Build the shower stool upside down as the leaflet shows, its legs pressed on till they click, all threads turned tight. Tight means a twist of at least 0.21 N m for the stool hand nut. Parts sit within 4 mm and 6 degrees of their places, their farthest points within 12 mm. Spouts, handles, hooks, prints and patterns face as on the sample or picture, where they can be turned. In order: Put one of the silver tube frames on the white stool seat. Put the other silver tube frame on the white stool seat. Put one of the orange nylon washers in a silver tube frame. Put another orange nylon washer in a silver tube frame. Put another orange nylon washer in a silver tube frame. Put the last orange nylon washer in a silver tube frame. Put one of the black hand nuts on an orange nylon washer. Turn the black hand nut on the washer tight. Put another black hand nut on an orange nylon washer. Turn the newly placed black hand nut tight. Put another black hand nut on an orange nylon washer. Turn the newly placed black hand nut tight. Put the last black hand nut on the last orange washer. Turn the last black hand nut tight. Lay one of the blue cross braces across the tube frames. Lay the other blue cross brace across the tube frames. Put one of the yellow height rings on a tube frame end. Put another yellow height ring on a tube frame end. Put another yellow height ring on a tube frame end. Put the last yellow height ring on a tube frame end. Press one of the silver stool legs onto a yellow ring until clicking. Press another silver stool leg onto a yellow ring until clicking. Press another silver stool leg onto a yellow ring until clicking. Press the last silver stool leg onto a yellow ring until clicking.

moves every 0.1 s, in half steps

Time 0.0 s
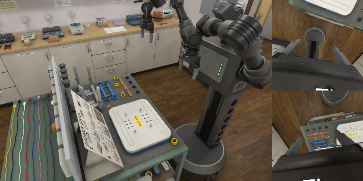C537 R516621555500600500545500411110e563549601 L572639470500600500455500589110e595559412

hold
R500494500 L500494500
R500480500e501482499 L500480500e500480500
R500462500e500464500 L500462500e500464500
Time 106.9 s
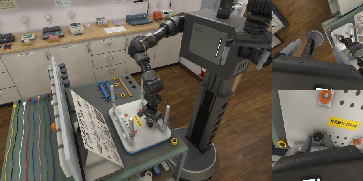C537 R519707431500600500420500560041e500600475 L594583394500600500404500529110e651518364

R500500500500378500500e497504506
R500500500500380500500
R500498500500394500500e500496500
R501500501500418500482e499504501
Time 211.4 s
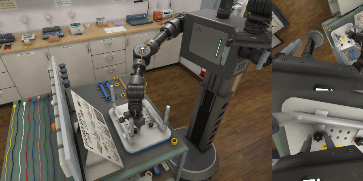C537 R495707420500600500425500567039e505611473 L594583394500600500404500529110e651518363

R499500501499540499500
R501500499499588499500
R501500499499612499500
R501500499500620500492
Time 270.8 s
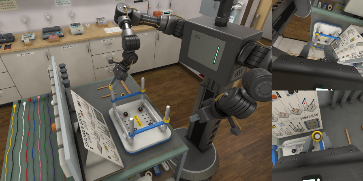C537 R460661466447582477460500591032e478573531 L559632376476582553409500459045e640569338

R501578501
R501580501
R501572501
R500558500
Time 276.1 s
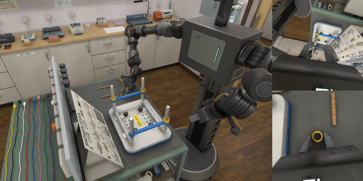C537 R471715512452582468444500583033e491619588 L559632376476582553409500459045e640569338

R500500500500500500467
hold
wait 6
R501500501
hold
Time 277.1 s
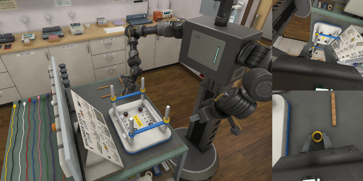C537 R471715512452582468444500583032e491619588 L559632376476582553409500459045e640569338

hold
hold
R500474500
R500444494
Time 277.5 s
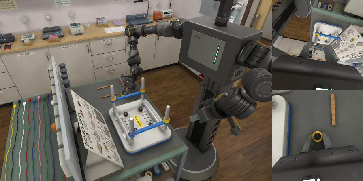C537 R471713512452582468444500583032e491618588 L559632376476582553409500459045e640569338

R503414476
R508402459
R511396442501500499500
R510400436e445436416
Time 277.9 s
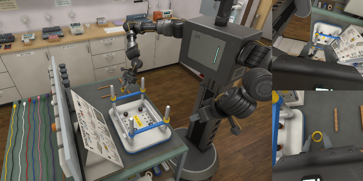C537 R473694504453582467444501583032e488609586 L559632376476582552409500459045e640569338

R510402430
R510406427
R511412420
R513420413501502501500
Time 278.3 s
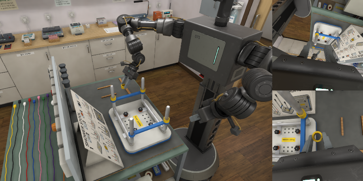C537 R475676489453582467444501583032e478595564 L559632376476582552409500459045e640569338

R515428402
R518438396e495418350
R519444392e512412352
R517450393e524420369
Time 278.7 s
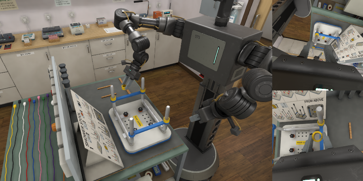C537 R478664469452582468444500583032e476579535 L559632376477582553409500459045e640569338

R519456389e528440382
R520460390
R520464387
R520468387e546460401
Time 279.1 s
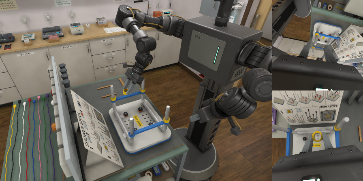C537 R482656447453582468444500583032e482570512 L559632376476582552409500459045e640569338

R519472386e552460403
R519472386e551472410
R520474385
R521476386
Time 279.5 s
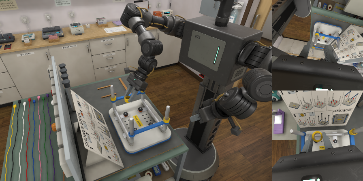C537 R486651424453582468444500583032e492564494 L559632376476582553409500459045e640569338

R520480385
R519484386
R518494396
R517506412
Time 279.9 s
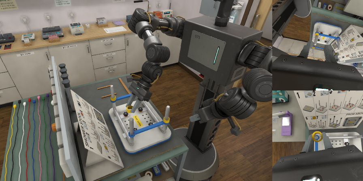C537 R490649402453582468444500583032e502566478 L559632376476582553409500459045e640569338

R511524447
R502532480
R497526500
R497512503
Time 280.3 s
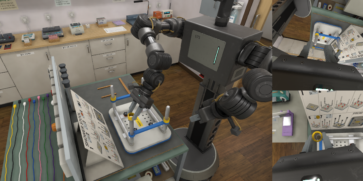C537 R490654397453582468444500583032e506572472 L559632376476582553409500459045e640569338

hold
hold
hold
R500502500
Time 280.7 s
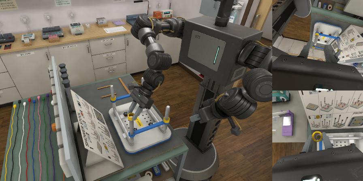C537 R491654397452582468444500583032e506572472 L559632376476582553409500459045e640569338

hold
hold
hold
hold
R500506503
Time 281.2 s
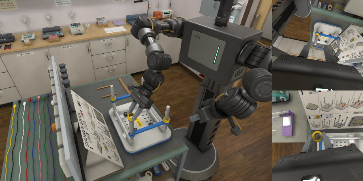C537 R491654397452582468444500583032e506572472 L559632376476582553409500459045e640569338

R500516503
R500524503
R500530503
R500546500
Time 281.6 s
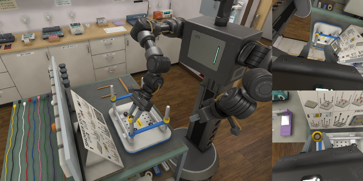C537 R490659398452582468444500583032e505575472 L559632376476582553409500459045e640569338

R500564500
R501578499
R500580500
R500574500
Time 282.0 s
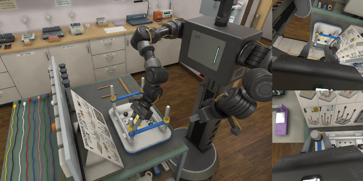C537 R491674398453582468444500583032e505585470 L559632376476582553409500459045e640569338

R499562501
R500542500
R500526500
R500512500
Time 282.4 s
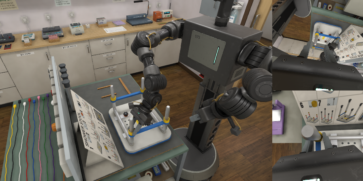C537 R490682398452582468444500583032e506592469 L559632376476582553409500459045e640569338

hold
hold
R501500501500500500513
hold
hold
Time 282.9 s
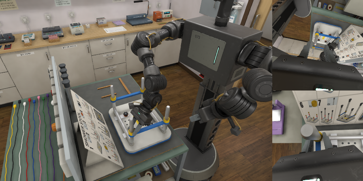C537 R491683398452582468444500583040e506593469 L559632376476582553409500459045e640569338

hold
R501496501
R513476509
R525452520500500500503
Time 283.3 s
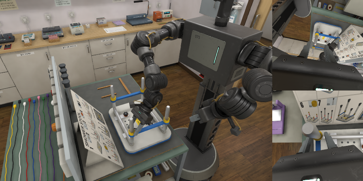C537 R492680399452582468444500583048e505592469 L559632376476582553409500459045e640569338

R527428539499502501500
R518416557497502506500
R491418574496504507500e469426548
R465428588495504509500
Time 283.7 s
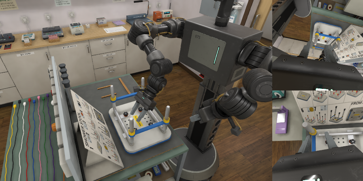C537 R494664410449579467445500584048e501579475 L559632376476582553409500459045e640569338

R441444595496506507500
R428454597496504507500
R421462593496504507500
R418468593495504509500e451472599
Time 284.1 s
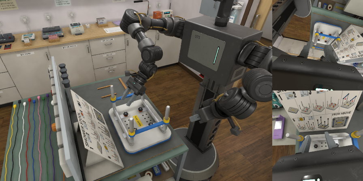C537 R480655429444575465447500585048e491570492 L559632376476582553409500459045e640569338

R417474592495504509500
R415478591495504509500
R414486589495504509500
R413494588495506509500
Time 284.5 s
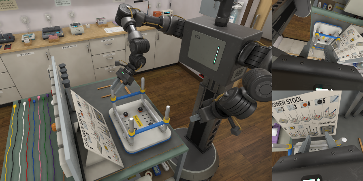C537 R463652447439570464450501586048e482568514 L559632376476582553409500459045e640569338

R410504588497506509500e470520617
R410510585497504509500e477526618
R410516582495504509500e483536624
R408524581495504509500e490546622
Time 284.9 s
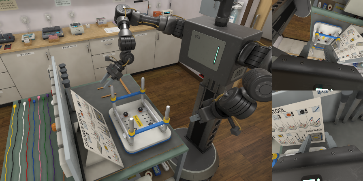C537 R445654463434566464453500588048e477574537 L559632376476582553409500459045e640569338

R408532578495504509500e497550612
R409538577495504509500e501564605
R411542572495504509500e508570597
R409546571496502510500
